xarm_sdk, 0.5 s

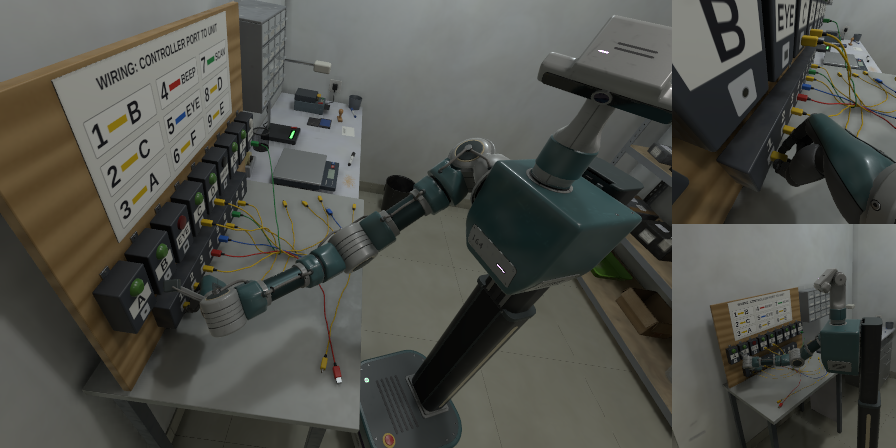R 710 -174 863, 53 -20 -82, -35 -94 0, 1, tips 15 35 124, 16 58 126, 7 45 63, -10 43 56, -22 41 51. Base. Camera 611 337 1562, -32 -69 -65, -94 30 15
arm.set_servo_cartesian([709.6, -174.4, 863.3, 179.8, -34.5, -20.3])
arm.set_gripper_position(9)
arm.move_thumb(15.3, 35.3, 123.8)
arm.move_index(15.7, 57.9, 125.7)
arm.move_middle(6.7, 44.6, 62.9)
arm.move_ring(-9.8, 43.1, 56.1)
arm.move_little(-21.6, 41.4, 50.9)
base.move(0.0, 0.0, 0.0)

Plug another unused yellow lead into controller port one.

arm.set_servo_cartesian([710.4, -175.0, 862.9, 179.9, -34.4, -20.3])
arm.set_gripper_position(40)
arm.move_thumb(15.6, 32.0, 123.9)
arm.move_index(15.2, 61.0, 126.1)
arm.move_middle(6.7, 44.1, 63.1)
arm.move_ring(-10.0, 42.5, 55.7)
arm.move_little(-21.3, 41.4, 51.0)
base.move(0.1, 0.0, 0.0)
